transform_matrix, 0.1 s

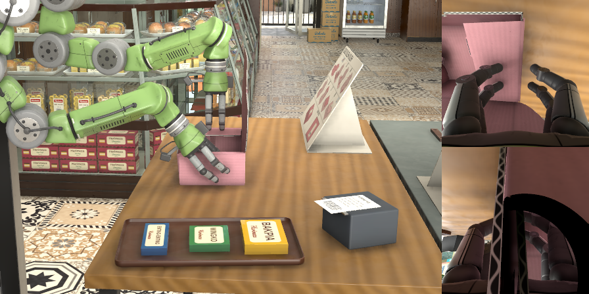R 544 -102 32, 66 2 -75, -3 100 0, 5, tips 18 -8 143, 18 13 142, -18 13 144, -18 -6 144. L 514 137 104, 1 -4 -100, -5 100 -4, 45, tips 18 32 147, 18 -29 146, -18 -30 146, -18 32 147. Base. Camera 651 -1790 571, -6 96 -27, 100 6 0
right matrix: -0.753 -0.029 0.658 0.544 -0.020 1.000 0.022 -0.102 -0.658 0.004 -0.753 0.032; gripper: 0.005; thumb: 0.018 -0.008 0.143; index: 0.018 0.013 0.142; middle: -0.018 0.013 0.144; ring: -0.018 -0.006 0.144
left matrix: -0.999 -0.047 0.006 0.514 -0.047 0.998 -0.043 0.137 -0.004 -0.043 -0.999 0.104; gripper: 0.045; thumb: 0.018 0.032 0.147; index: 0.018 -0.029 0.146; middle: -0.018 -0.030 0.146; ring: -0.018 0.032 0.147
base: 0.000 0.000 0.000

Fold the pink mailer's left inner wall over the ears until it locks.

right matrix: -0.740 -0.023 0.672 0.545 -0.015 1.000 0.019 -0.102 -0.672 0.004 -0.740 0.026; gripper: 0.000; thumb: 0.018 0.001 0.139; index: 0.018 0.009 0.140; middle: -0.018 -0.007 0.135; ring: -0.018 0.012 0.134
left matrix: -0.999 -0.049 0.001 0.516 -0.049 0.999 -0.008 0.131 -0.001 -0.008 -1.000 0.100; gripper: 0.053; thumb: 0.018 0.032 0.146; index: 0.018 -0.036 0.147; middle: -0.018 -0.037 0.147
